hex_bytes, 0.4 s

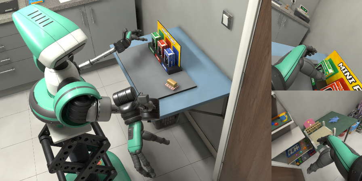R 12 771 500, 71 66 -24, -46 18 -87, 96, tips 15 -12 123, 21 106 124, 4 106 125, -13 107 122, -28 104 102. L -38 1014 1595, 90 28 34, 35 3 -94, 88, tips 15 5 125, 21 -98 125, 4 -98 126, -12 -99 122, -28 -98 105. Base. Camera 1179, -6 69 73, 100 8 0

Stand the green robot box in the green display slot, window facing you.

8008008008008008000008008008008008008008008008008008008008008008008287FD7AA8008008001398008008008008008008008008008008008007FF7E37F4800800800
